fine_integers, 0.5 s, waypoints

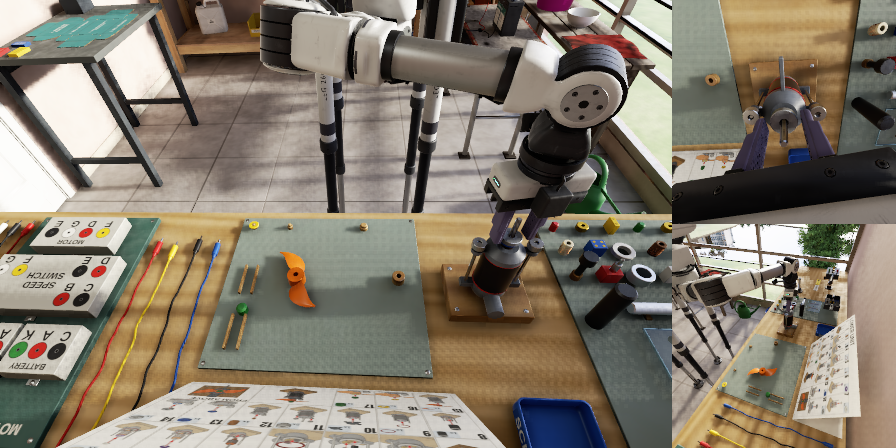R 717 187 177, 0 0 -100, -18 98 0, 39. Base. Camera 1071 -28 582, -67 -9 -74, -7 100 -6
71683,18731,17687,2887,-31280,34,3905,0,0,0

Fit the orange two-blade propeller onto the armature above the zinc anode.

71424,14927,24762,2891,-31283,34,3905,2,-3,-3
